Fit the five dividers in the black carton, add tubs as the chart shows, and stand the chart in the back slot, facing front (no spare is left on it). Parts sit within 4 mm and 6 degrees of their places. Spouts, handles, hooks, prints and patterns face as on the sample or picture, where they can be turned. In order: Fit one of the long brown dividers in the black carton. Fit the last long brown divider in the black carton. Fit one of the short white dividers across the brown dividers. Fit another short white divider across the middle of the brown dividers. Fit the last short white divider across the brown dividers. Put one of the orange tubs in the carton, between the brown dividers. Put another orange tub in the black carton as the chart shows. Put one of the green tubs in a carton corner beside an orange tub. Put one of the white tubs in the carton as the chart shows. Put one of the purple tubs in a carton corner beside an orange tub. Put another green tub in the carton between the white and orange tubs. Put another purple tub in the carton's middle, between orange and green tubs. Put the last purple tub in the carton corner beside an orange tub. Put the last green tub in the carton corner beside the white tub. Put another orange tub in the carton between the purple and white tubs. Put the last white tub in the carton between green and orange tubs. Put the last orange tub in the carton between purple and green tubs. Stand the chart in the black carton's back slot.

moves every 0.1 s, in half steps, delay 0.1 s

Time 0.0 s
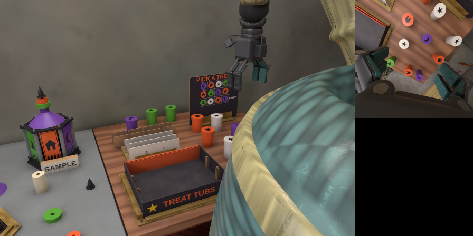C523 R554563462500600501578499562112e529442363

hold
B499500504
B495500514
B490500527
R497498498 B485499539
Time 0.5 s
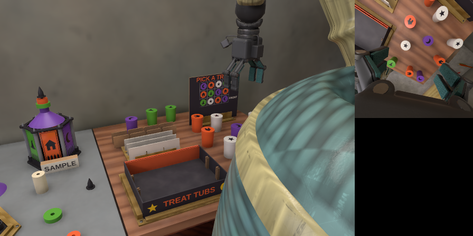C523 R548563461500600501576499565112e527442360

B481499551
R497498498 B478499560
B475499566
B473498571
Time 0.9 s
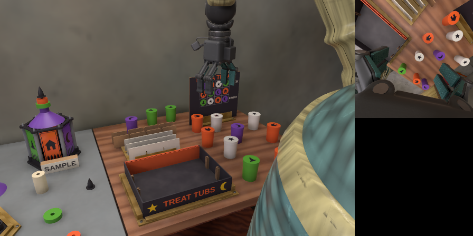C523 R522563450500600501563499578112e519442347

B472498575
R498500499 B472498572
B474498569
B476498563
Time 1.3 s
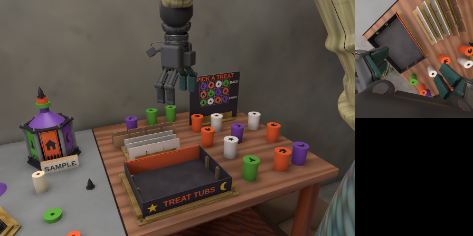C523 R492563431500600501544499590112e512442330

B479499555
B483499545
R502500501 B487499535
R502500501 B491500522
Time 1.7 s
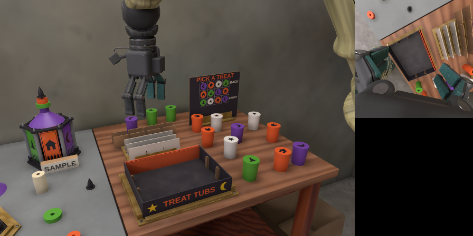C523 R476563415500600501530499595112e510442318

hold
R503500502
hold
R500500500
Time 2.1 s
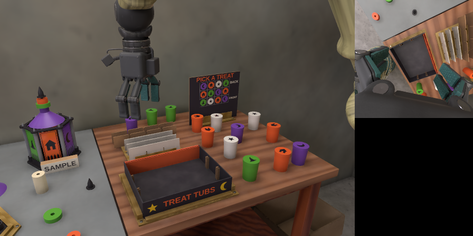C523 R475563414500600501529499596112e511442317

hold
hold
hold
R498510521500494500460
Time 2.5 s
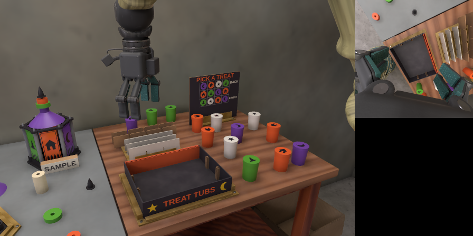C523 R475563414500600501529499596112e511442317

R495520543500488500460
R492534569500480500460
R490544585500474500460e489518601
R489546591500474500460e487524608
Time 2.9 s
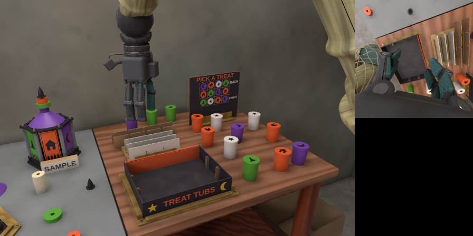C523 R474570428500600500515500599057e509444335

R490544593500474500461e492528608
R489544594502472501500e496532606
R489546594502472501500e498538603
R489546594502472501500e499542601
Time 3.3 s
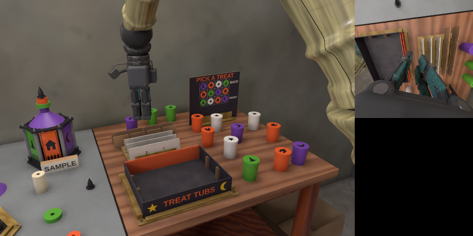C523 R471580449500600500494500600018e508452358

R489546594502472501500e500546599
R489546594502472501500e501550598
R489546594502472501500e503554592
R489540584502476501500e504554580
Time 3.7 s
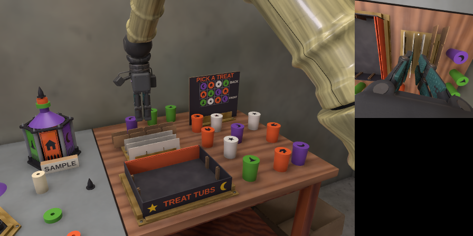C523 R469591470501600500473500596018e508463380

R491534571501478503500e504548568
R494524552502484501500e503536548
R496514534502490501500e501524530
R497504515e501510513
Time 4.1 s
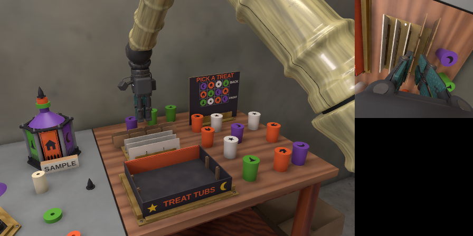C523 R467597482500600499461501592018e508471391

hold
hold
hold
hold
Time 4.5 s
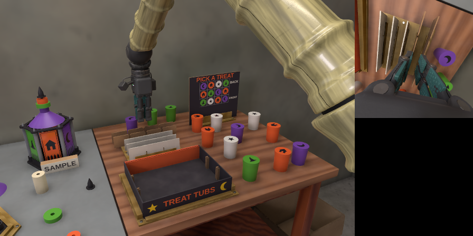C523 R467597483500600500461500592018e508472392

hold
hold
R499498497
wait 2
R501498498
hold
R502508497
R503524495
R504538493
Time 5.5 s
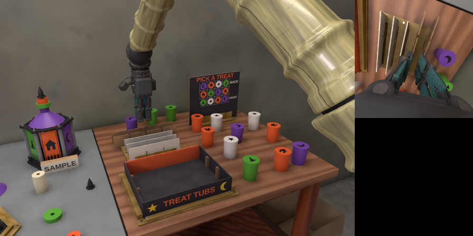C523 R467598482500600500461500592018e508472392

R504544493
R503540495
R502534497
R499528497500498500500
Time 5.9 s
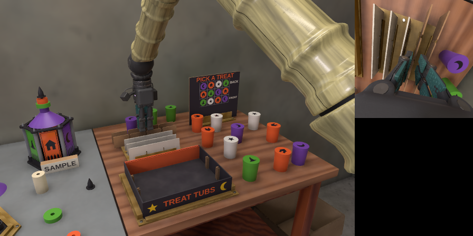C523 R468608481500600500461500592018e507476395

R499524497
R500518500
hold
hold
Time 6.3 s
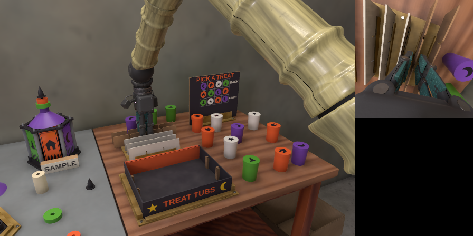C523 R468613481500600500460500592018e506478397

R501496498500500500482
hold
hold
hold
